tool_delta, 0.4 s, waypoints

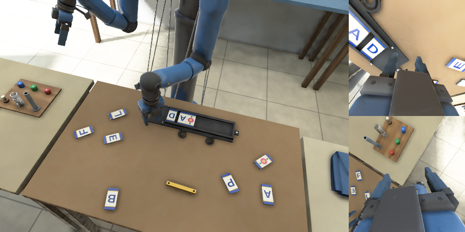R -469 628 890, -39 88 -27, -43 8 90, 94. L -49 803 584, 1 100 0, -88 1 -48, 50. Base. Camera 843, 5 80 60, 100 -6 0

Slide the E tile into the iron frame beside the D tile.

R500500500500500500500 L496587499499500420500 B500500500
